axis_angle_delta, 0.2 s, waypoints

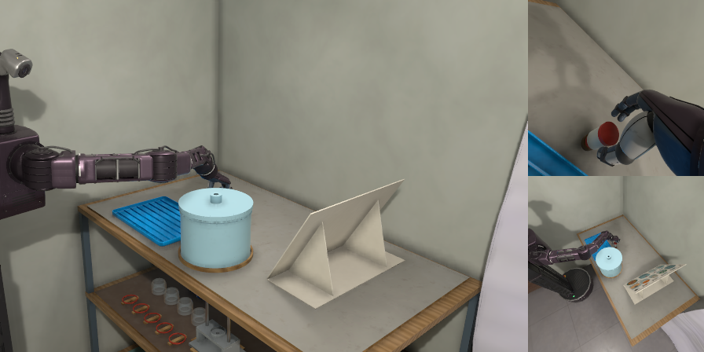R 680 -202 96, 0 0 -100, 100 -10 0, 49, tips 12 9 104, 20 70 105, 5 71 105, -8 34 55, -18 33 50. Base. Camera -580 -1456 835, 72 60 -34, 65 -76 4

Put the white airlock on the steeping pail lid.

position: -0.1 0.0 -2.4; rotation: -0.24 -0.97 0.05 0.1; gripper: 3.9; thumb: 0.0 0.4 0.0; index: 0.0 -0.4 0.0; middle: 0.0 -0.5 0.0; ring: 0.0 0.0 -0.1; little: 0.0 0.0 0.0
base: 0.0 0.0 0.0
